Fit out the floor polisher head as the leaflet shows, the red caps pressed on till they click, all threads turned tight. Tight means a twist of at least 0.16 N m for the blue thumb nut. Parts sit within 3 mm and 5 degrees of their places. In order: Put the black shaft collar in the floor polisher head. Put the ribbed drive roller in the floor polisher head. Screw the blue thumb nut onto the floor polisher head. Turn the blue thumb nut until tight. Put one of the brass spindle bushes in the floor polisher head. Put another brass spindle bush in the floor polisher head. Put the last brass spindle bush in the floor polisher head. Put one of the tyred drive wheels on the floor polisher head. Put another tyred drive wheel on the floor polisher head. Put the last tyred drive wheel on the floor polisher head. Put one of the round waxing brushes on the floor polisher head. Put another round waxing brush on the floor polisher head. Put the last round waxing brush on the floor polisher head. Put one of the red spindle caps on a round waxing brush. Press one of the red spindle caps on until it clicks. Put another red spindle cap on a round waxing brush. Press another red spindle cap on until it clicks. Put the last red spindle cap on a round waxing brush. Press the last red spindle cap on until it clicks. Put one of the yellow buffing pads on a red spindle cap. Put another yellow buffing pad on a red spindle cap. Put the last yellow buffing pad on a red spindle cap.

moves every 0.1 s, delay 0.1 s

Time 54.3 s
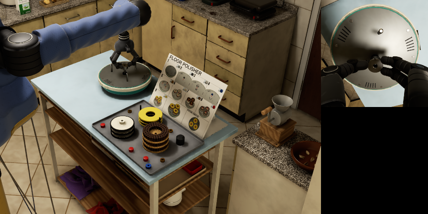C535 R450814791500600500405500469029t500474659i515524660m485526660e474688692

R499504499
R499503499
R498503499
R498503499
R499503499
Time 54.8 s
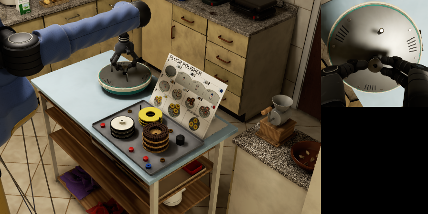C535 R450816790500600500405500469029t500473659i515524660m485526660e473690692

R499503500
R498503500
R498503500
R499503499
R499503499
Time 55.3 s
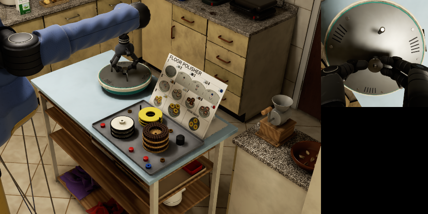C535 R450819790500600500405500469029t500473659i515524660m485526660e473692692

R498504499
R498503499
R498501500
R499500500
hold
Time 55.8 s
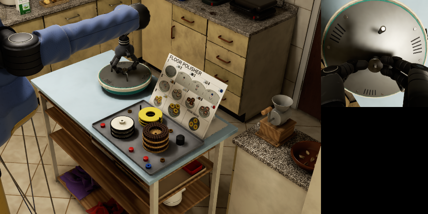C535 R450821790500600500405500469029t500473659i515524660m485526660e473693693

hold
R499499499t500503499i500498499m500496498
Rt500500501i500499500m500499500
R498498499t500498500i500502500m500501500
Rt500497500i500503500m500503500
R499497499t500496500i500504500m500504500
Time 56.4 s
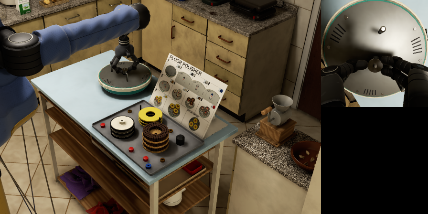C535 R450821790500600500405500469032t500472659i515525660m485527660e473693693

R499495499t500492501i500509500m500508501
R498491500t500490507i500516513m500515514
R498486499t500482517i500520518m500521518
R499478498t500477515i500524514m500519512
R501471495500499500500t500474508i500524506m500518504
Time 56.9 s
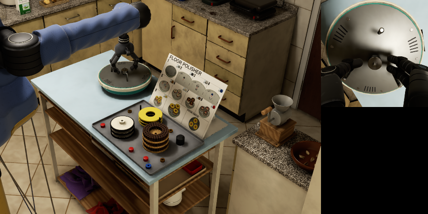C535 R450817790500600500405500469071t500454672i515546675m485549676e473691692

R505470483500496500500t500474502i500526501m500526501
R509475470500493500500t500473500i500522501m500525502
R512481460499489500500t500478500i500524500m500526500e525481472
R513488454499486501500
R514492453499484501500i500509499m500508499
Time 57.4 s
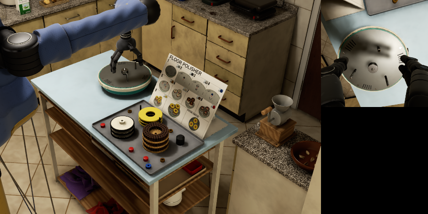C535 R455804776500600500410500456151t500413677i515586679m485586678e484681681

R514497451499484500500t500495499
R514498452499484500500t500497499
R514500451499484500500
R514501451499485500500e521496462
R514502452499485501500e519495462
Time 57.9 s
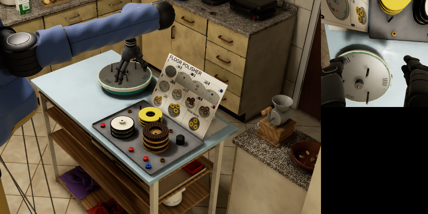C535 R463804750500600500427501431152t500408677i515590678m485590678e499676660

R514501453500484501500
R514501451500484500500
R514501451499485500500
R514502452499485500500
R514501453499484500500e513499456
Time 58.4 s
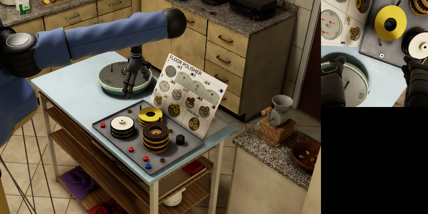C535 R472805724500600501451501413152t500408676i515590678m485590678e509674636

R514501452499484500500e512498454
R514501452500485500500e510500453
R514501452499485500500
R513501452499485500500
R514501452499485500500
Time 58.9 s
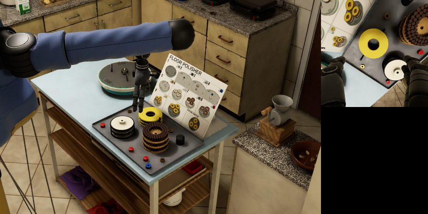C535 R481806698500600500479500402152t500408676i515590678m485590678e516673610

R514501452500484500500
R513502453500484500500
R513502452499485500500e499517444
R514501452499485500500e496518443
R515501451500485500500e493511441
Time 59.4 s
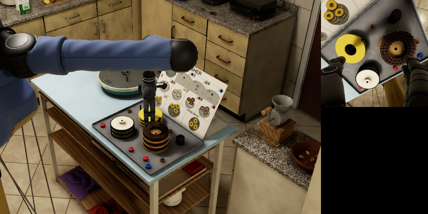C535 R489808671500600500509500400152t500408676i515590678m485590678e517678580

R515501453500485500500e491508443
R513501453499484500500
R513502452499484500500
R514501452500485500500
R515501452500485499500
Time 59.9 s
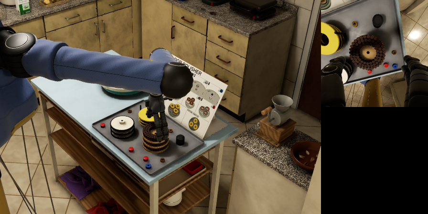C535 R498809645499600500538501408152t500408676i515590678m485590678e512684549

R514502453500485499500
R514503453499485500500
R514504453499484500500e474516452
R514507453500484499500
R513511454500485499500
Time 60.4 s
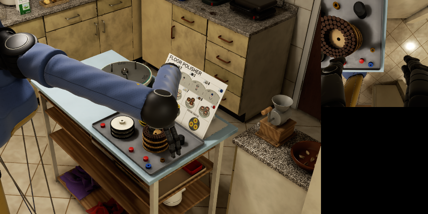C535 R507812619499600501564501423152t500408676i515590678m485590678e500692520

R512514455499485500500
R511520461499487500500e480507473
R510524468500489499500e484508481
R506526479500494499500e492503490
R502526488e499501499
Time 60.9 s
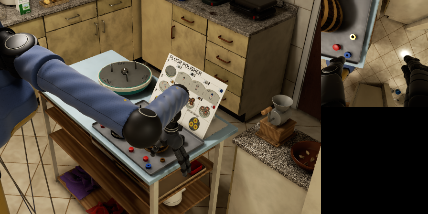C535 R514823598499600500581501441152t500408676i515590678m485590678e488697503

R500521494e504496505
R499515498e507490508
R498510500e507490508
R498505500e504495505
R498501499e502495502
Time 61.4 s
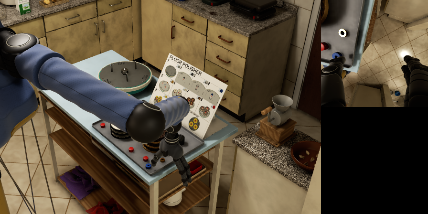C535 R514833596499600500581500441152t500408676i515590678m485590678e490694506

R498500500e502494501
hold
R499499500
hold
hold
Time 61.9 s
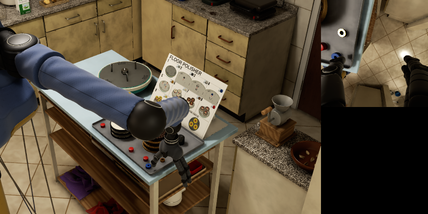C535 R514834596500600500580500441152t500408676i515590678m485590678e491692507

hold
Rt500496498i500505498m500505498
Rt500487492i500514493m500514493
Rt500477484i500522486m500522486
Rt500477483i500522485m500522485
Rt500485488i500515489m500516489
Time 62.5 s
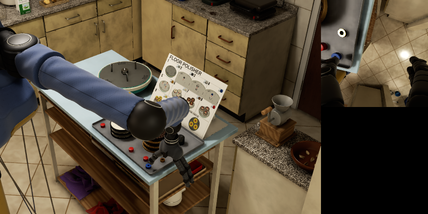C535 R514834596500600500580500441152t500390665i515607669m485607668e491692507

Rt500494494i500508494m500508494
Rt500499498
hold
hold
R497503500
R495508500
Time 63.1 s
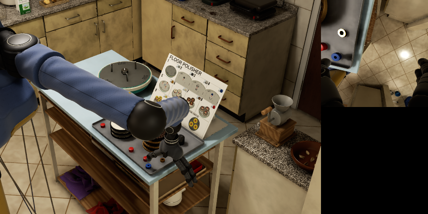C535 R514834596500600500580500441152t500381657i515618660m485618660e491692507

R496510501e507495508
R498511500e507495509
R498510499e506496508
R499507500e506495507
R498504500
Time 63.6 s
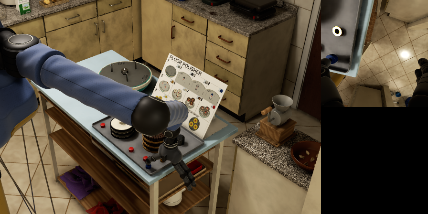C535 R514840597500600500580500441152t500381657i515618660m485618660e494691511

R497502500
R496500503
R493499506
R490499509
R489499510
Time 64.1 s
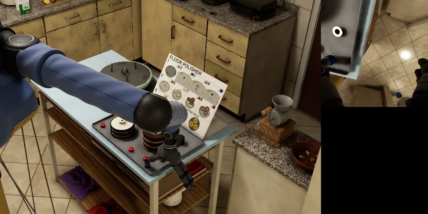C535 R512841598499600500581501441152t500381656i515618660m485618660e495690513

R492498507
hold
R499496499
R499492499
R498487499
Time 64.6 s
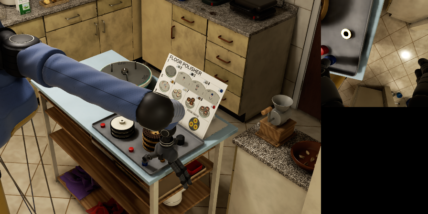C535 R510841601500600500581500441152t500381656i515618660m485618660e496690515

R498484500
R499484500
R499485500
R499490500
R499495500
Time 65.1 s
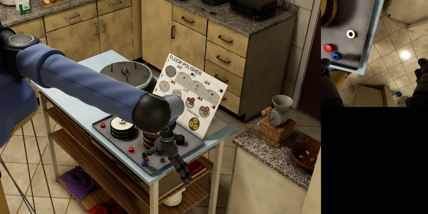C535 R509834601500600500580500441152t500381656i515618660m485618660e494689511

R499497500500499500500
hold
hold
R498499500
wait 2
Rt500501501i500499501m500499501
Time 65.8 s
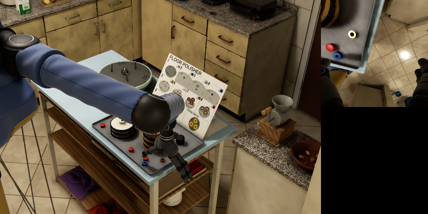C535 R510833601500600500581500441152t500381656i515618660m485618660e494689511

Rt500508507i500492506m500492506
Rt500517514i500483512m500483512
Rt500525517i500476515m500477515
Rt500520513i500480512m500480512
hold
Rt500504503m500494503
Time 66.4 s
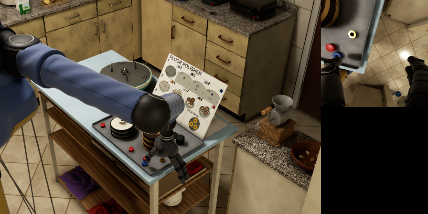C535 R510833601500600500581500441152t500404674i515596675m485597675e494689511

hold
hold
R498493499t500508500i500491500m500491500
R499487500t500512499i500487500m500487500
R500480502t500510500i500489500m500489500
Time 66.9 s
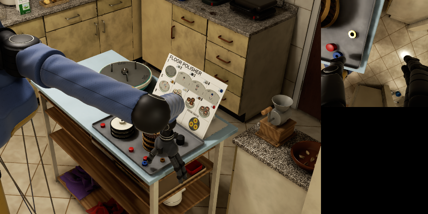C535 R510832601500600500581500441152t500411677i515588678m485588678e493689510

R502475506t500508500i500489500m500489500
R507472514t500507500i500488500m500488500
R512472524t500506500i500489500m500489500
R516475534t500506500i500489500m500489500
R518478539t500507500i500488500m500488500
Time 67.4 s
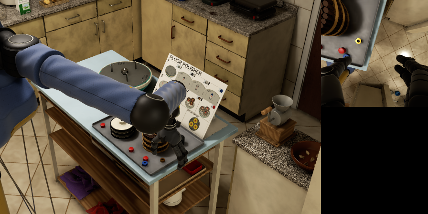C535 R513819607500600501581500441119t500426677i515568678m485568678e494688511

R520481542t500508500i500488500m500488500
R519483542t500508499i500488500m500488500
R517484542t500509499i500488498m500488498
R516485543t500509500i500488493m500488493
R514486545t500510500i500488487m500488487e519499542
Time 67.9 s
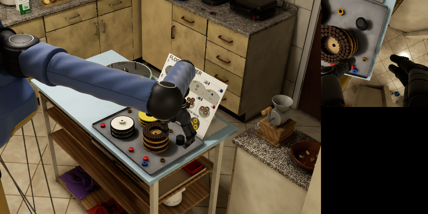C535 R523810629499600500581501441089t500438677i515550678m485550678e504689529

R509486544t500510500i500488485m500488485e517496541
R493487533t500510498i500489489m500489489
R475489518500499499500t500512490i500490495m500490495
R462493497t500512485i500492498m500492498
R458496480t500512485
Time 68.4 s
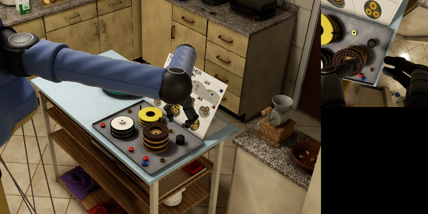C535 R523804649500600500581500442053t500455673i515530661m485530661e511688546

R458500470t500510491
R460503468t500507496i500499500m500499500
R462506468t500506499
R463508469t500501501
R463511468t500503500e485503471
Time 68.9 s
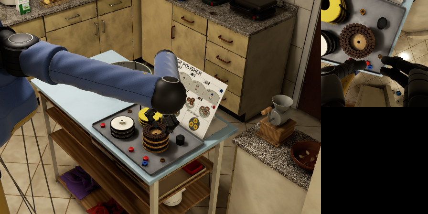C535 R502805634501600500581499442032t500470658i515525660m485525660e506688532

R465515469t500502500e485503472
R471523473e488503480
R479532480e495501491
R488538490t500501500e501503503
R495539497
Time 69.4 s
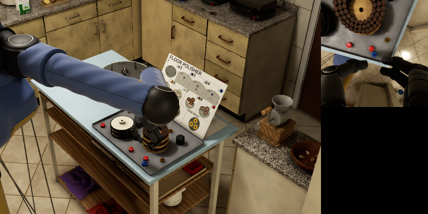C535 R486817619501600500581500442030t500473658i515525660m485525660e501689522

R499534499
R499528499
R498520499
R498513499
R498508500
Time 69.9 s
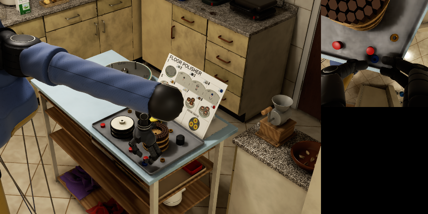C535 R485835619500600499581500442029t500473658i515525660m485525660e504692529

R499505500
hold
R499500500
hold
hold
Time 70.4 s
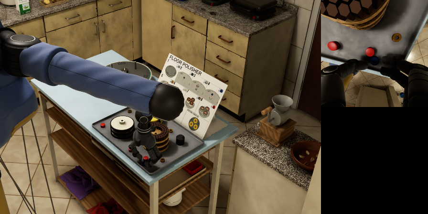C535 R485838619500600500581500442029t500473658i515525660m485525660e505692531

R499498500
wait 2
R499501500
R499503500
R499504500
R499504499
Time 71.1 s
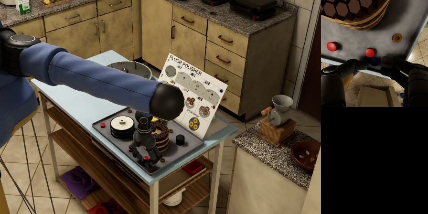C535 R486839619500600500581500442029t500473658i515525660m485525660e505693531

R499504499
R499503500
R499502500
hold
R499499500
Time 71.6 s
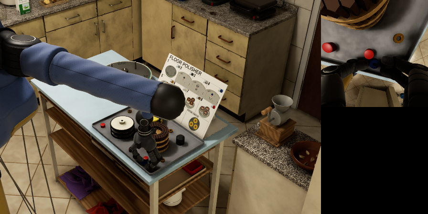C535 R486842619500600500581500442029t500473658i515525660m485525660e506693532

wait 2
R499499500t500502500i500498500m500498500
R498500500t500505500i500495500m500495500
hold
Rt500504500i500495500m500495500
Ri500495500m500495500
